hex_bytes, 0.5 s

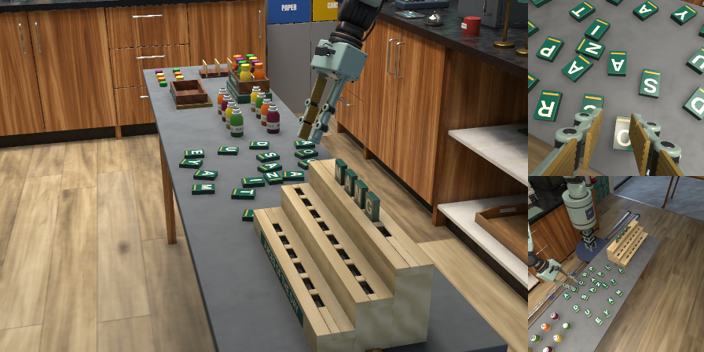R 114 569 1644, -38 87 -31, -53 7 85, 40. Camera 642, -1 39 92, 100 2 0

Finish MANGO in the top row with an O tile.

7298B880C7827F87A4C5F
